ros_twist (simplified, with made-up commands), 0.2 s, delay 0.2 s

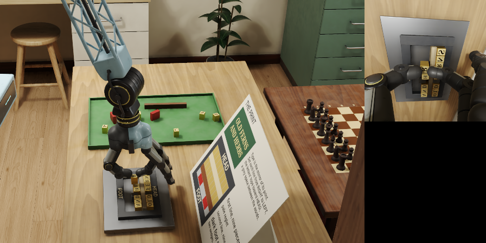R 560 -36 58, 7 0 -100, 98 16 7, 8, tips 0 -18 158, 30 95 176, 0 14 160, -30 95 176. Camera 698 -1245 1030, -1 84 -55, 100 3 3

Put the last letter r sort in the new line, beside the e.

twist: {linear: {x: 0.010, y: -0.007, z: -0.029}, angular: {x: 0.00, y: 0.00, z: 0.00}}
gripper: {position: 0.000}
thumb: {thumb_x: 0.000, thumb_y: 0.000, thumb_z: 0.000}
index: {index_x: 0.000, index_y: 0.000, index_z: 0.000}
middle: {middle_x: 0.000, middle_y: 0.000, middle_z: 0.000}
ring: {ring_x: 0.000, ring_y: 0.000, ring_z: 0.000}
